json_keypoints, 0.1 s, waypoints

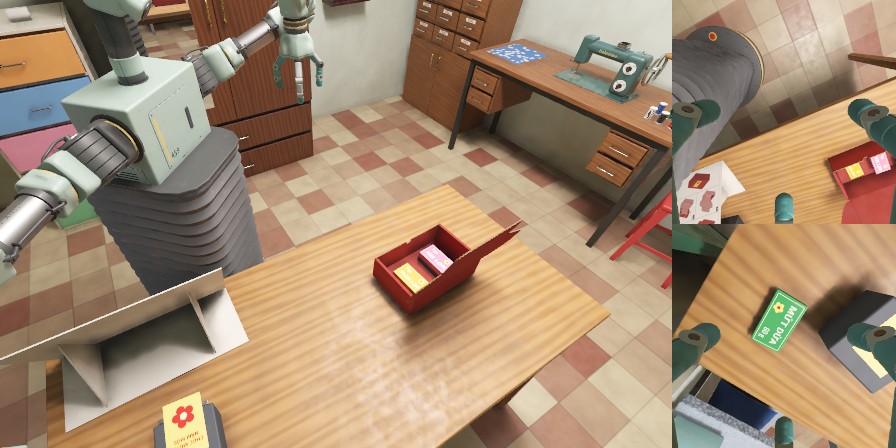R 331 -732 174, -1 1 -100, 59 81 0, 112, tips 0 -64 147, 55 32 147, -55 32 147. L 361 228 427, 0 0 -100, 64 77 1, 112, tips 0 65 147, 55 -32 146, -56 -32 147. Base. Camera 706 -700 876, -17 68 -71, 97 25 1
{"right": {"points": [332.6, -733.2, 294.3, 292.2, -785.5, 174.3, 370.1, -679.1, 174.2], "thumb": [0.0, -64.2, 146.6], "index": [55.2, 31.9, 146.5], "middle": [-55.3, 32.1, 146.7]}, "left": {"points": [360.5, 227.0, 547.1, 403.4, 278.3, 427.4, 318.6, 176.7, 426.7], "thumb": [0.0, 64.5, 146.8], "index": [55.2, -32.1, 146.4], "middle": [-55.6, -32.0, 146.6]}, "base": [0.0, 0.0, 0.000]}

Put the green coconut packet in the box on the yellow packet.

{"right": {"points": [341.3, -735.4, 207.0, 303.0, -789.4, 87.0, 381.0, -682.5, 87.0], "thumb": [0.0, -64.5, 146.6], "index": [55.0, 32.2, 146.4], "middle": [-55.1, 32.4, 146.5]}, "left": {"points": [360.4, 227.8, 547.0, 402.9, 278.9, 427.2, 318.5, 177.2, 426.8], "thumb": [0.0, 64.3, 146.8], "index": [54.7, -32.6, 146.5], "middle": [-55.0, -32.8, 146.5]}, "base": [0.4, 0.3, 0.000]}
